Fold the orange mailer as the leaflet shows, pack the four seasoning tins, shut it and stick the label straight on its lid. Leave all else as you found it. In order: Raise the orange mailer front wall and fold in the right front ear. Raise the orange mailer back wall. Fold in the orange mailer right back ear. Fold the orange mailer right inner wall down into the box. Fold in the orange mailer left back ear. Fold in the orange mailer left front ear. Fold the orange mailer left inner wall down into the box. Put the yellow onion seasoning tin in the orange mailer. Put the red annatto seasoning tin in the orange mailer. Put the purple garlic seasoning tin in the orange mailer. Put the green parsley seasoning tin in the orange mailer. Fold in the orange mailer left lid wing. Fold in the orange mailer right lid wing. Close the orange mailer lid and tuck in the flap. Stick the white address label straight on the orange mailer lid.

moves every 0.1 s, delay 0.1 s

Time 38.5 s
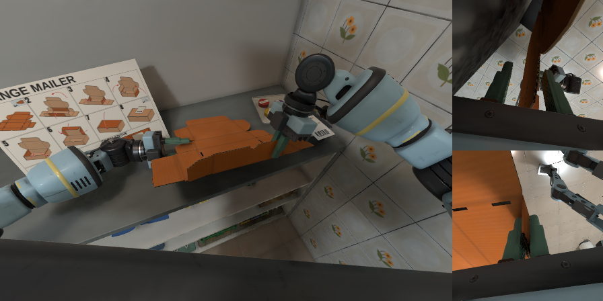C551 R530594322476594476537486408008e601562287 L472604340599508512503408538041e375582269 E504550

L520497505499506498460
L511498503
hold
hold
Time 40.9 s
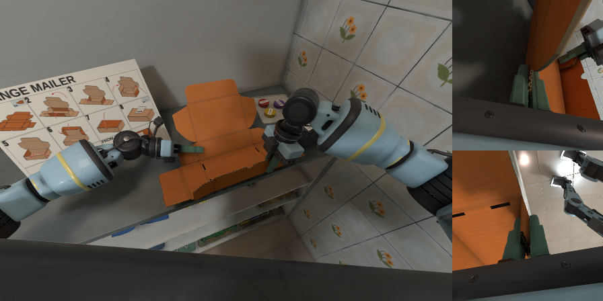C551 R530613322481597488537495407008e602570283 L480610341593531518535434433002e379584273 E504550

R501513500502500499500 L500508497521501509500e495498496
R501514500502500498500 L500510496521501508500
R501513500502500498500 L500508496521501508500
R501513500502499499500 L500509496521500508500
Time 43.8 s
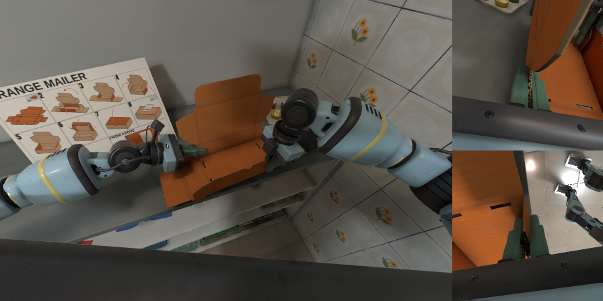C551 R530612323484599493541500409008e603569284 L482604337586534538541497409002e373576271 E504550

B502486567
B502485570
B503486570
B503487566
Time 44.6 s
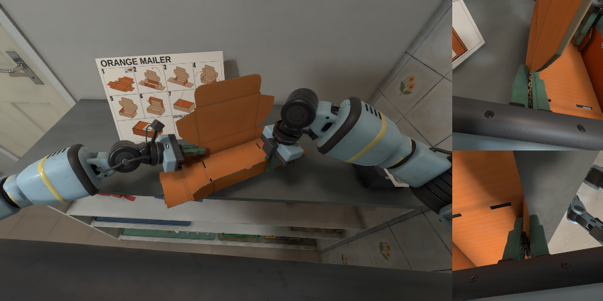C551 R530612323484599493541500409008e602569285 L482604337586534537541497409002e373576270 E504550

hold
hold
hold
hold
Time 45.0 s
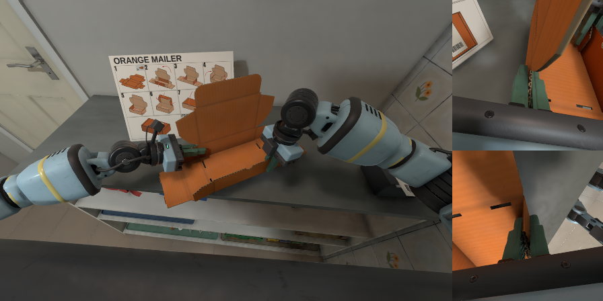C551 R530612323484599493541500409008e602569283 L482604337586534538541497409002e373576271 E504550

hold
R500500500500500500500 L500500500500500500500
E489498
E466495
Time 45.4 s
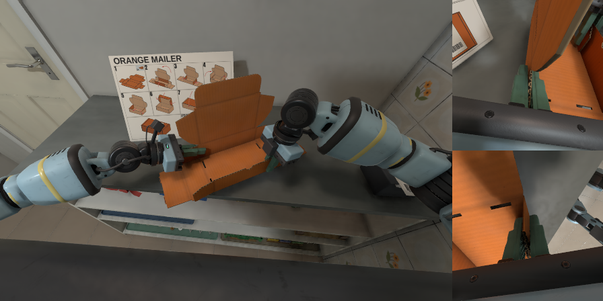C551 R530612323484599493541500409008e602569284 L482604337586534537541497409002e373576271 E504550

E444492
E438491
E454494
hold
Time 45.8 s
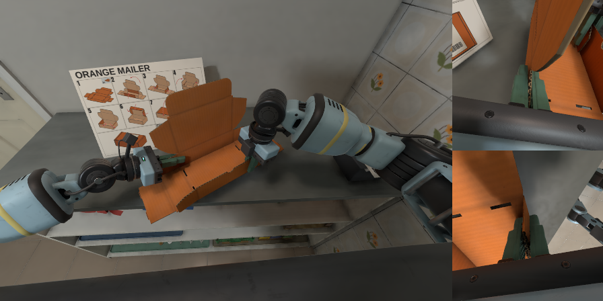C549 R509613327486599490560500420008e588569304 L459605331576534555560497420002e367577242 E491549

hold
hold
hold
hold
hold
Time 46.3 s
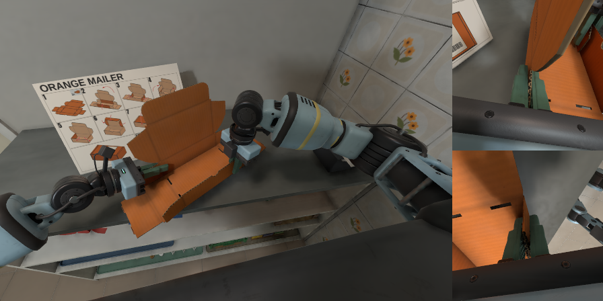C548 R504613328487599489564500423008e584570309 L454605328573534559564497423002e367577235 E488548

R497500498499503500500 L496502505500503501500
R494500495499507500500 L494502509500507501500e503500507
R492500494500508500500 L493501511500508501500e504502508
R492499494500508500500 L493500510501508501500e506506508
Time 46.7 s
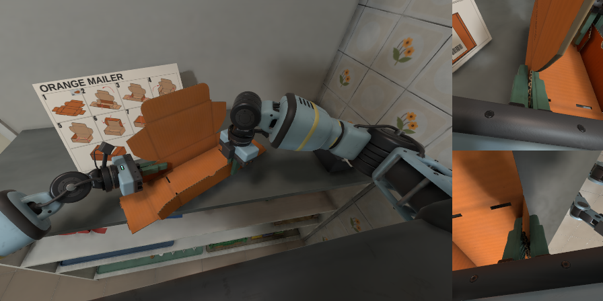C548 R502613326486599490558500419008e583570309 L452605331577534554558497419002e367577236 E488548

R492500494500508500500 L494501509501507501500
R492500495500508500500 L495501510501507500500
R492500495499507500500 L495501510500508500500
R491500494499507500500 L496500510500508500500
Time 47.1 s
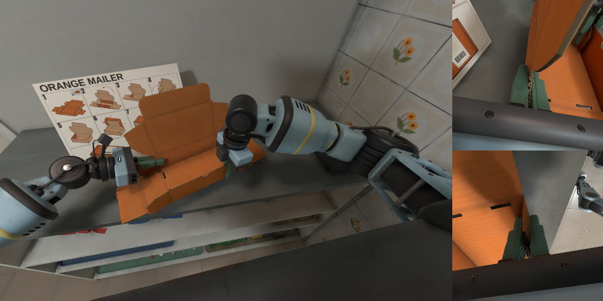C548 R498613324485599492546500411008e581571310 L449605335584534542545496411002e372581241 E488548

R491499494500508500500 L496500510501508501500
R490500494500508500500 L496501509501508501500
R490500495499508501500 L497502509500507500500
R490501495499507501500 L498502509500507500500
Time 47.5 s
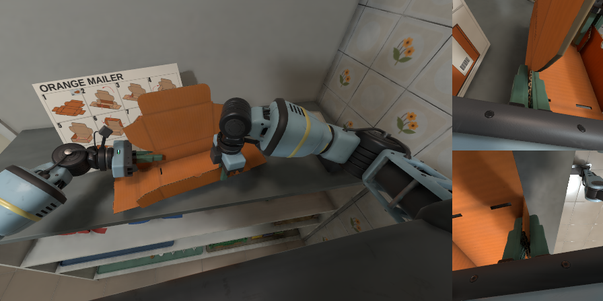C548 R495613322485599494536500407008e579572310 L447605339589534532535497406002e375582246 E488548

R491507496500507500500 L498508508501507500500
R492515497500506500500 L499516506501506500500
R495521498 L501522503
R498523499 L502524501
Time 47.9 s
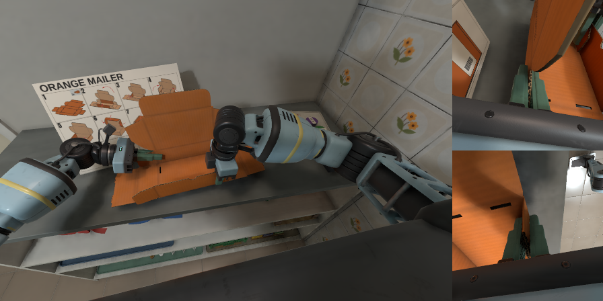C548 R492618320484599496526500403008e576575309 L446609342591533523526498403002e381584253 E488548

R499518500 L503520499500500501500
R500512500 L503514499
R499506501 L502508499
hold
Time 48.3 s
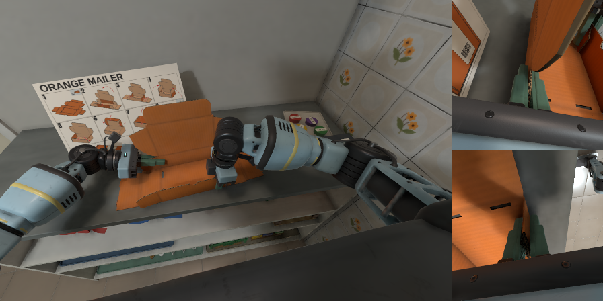C548 R491624320484599496526500403008e576578308 L446616342592532524525498403002e383587254 E488548

hold
R499504500500500500526 L502503499
R499504501500500500540 L501502499
R498500505500500500540 L500502500499500502500
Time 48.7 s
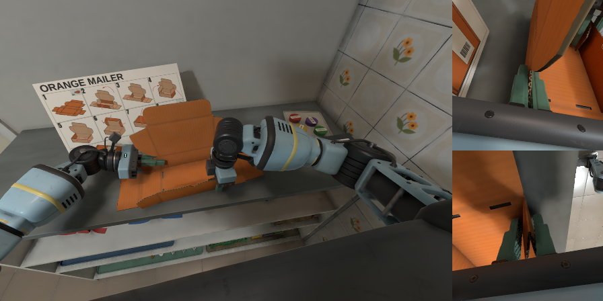C548 R491625320484599495526500403032e576579308 L446616342592532523525498403002e384587253 E488548

R497496509501500501540 L500502500
R497495510501500501540
R498496508500500500529
R500497504
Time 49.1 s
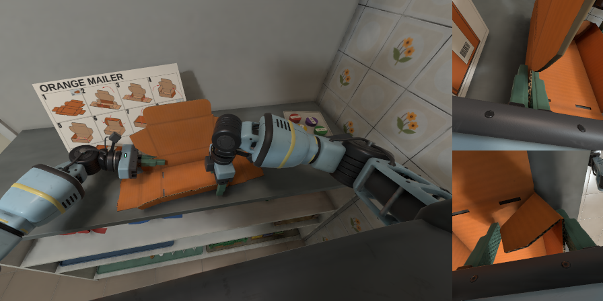C548 R490624324483598496525500403089e574578308 L446616342592532523525497403002e384587254 E488548

R502497499
R507496492
R511496488
R514496492
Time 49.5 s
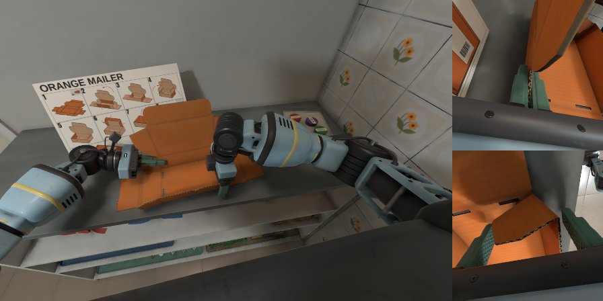C548 R492622322483599496525500403090e576577308 L446616342592532523525497403002e384587254 E488548

R513494498500500500494
R508483500
R504472501499501500483
R505468505497505502500e506484505
